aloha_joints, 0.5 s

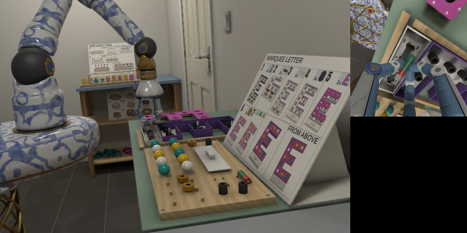R joints -46 36 -55 127 48 40 -19, 417 -2 38, 0 -1 -100, 91 -41 0, 7, tips 0 -17 146, 6 7 143, -6 7 143. Torso joints 516. Base. Camera -128 -1035 304, 51 83 -21, 84 -54 -7
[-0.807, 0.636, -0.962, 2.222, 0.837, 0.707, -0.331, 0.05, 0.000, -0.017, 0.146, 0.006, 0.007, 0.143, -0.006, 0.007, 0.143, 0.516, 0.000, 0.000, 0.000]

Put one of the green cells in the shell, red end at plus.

[-0.811, 0.643, -0.939, 2.217, 0.854, 0.699, -0.320, 0.00, 0.000, -0.001, 0.138, -0.005, -0.003, 0.134, 0.005, -0.003, 0.134, 0.516, 0.000, 0.000, 0.000]
